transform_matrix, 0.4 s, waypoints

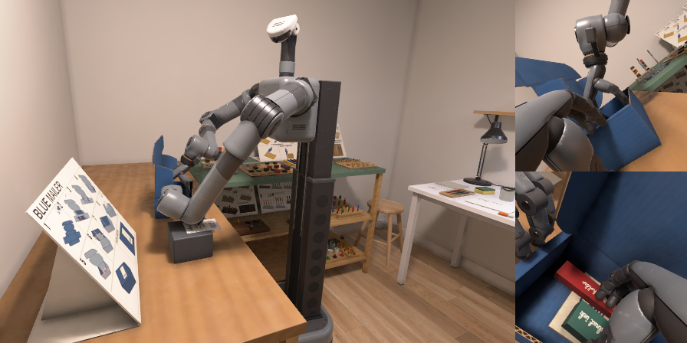R 489 -8 49, -13 1 -99, 99 -11 -13, 54, tips 17 11 123, 27 82 125, 6 82 124, -16 82 121. L 504 145 62, 2 -62 -79, -1 79 -62, 64, tips 17 -6 124, 27 -87 125, 6 -87 125, -16 -87 121. Base. Camera 520 1146 452, -29 -92 -25, -95 29 4
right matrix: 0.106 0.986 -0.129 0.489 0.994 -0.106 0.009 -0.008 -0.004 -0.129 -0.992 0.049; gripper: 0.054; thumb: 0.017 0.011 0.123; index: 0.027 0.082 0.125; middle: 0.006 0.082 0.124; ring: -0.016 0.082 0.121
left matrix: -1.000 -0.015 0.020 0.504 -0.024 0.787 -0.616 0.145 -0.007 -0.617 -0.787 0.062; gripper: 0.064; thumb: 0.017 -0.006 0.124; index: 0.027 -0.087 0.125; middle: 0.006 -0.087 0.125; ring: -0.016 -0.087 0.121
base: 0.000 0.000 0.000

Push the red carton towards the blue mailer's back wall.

right matrix: 0.104 0.985 -0.141 0.491 0.995 -0.104 0.008 -0.002 -0.007 -0.141 -0.990 0.045; gripper: 0.055; thumb: 0.017 0.011 0.124; index: 0.027 0.084 0.125; ring: -0.015 0.082 0.121
left matrix: -1.000 -0.013 0.021 0.503 -0.023 0.814 -0.581 0.148 -0.009 -0.581 -0.814 0.047; gripper: 0.049; thumb: 0.017 -0.007 0.124; index: 0.024 -0.055 0.119; middle: 0.006 -0.093 0.126
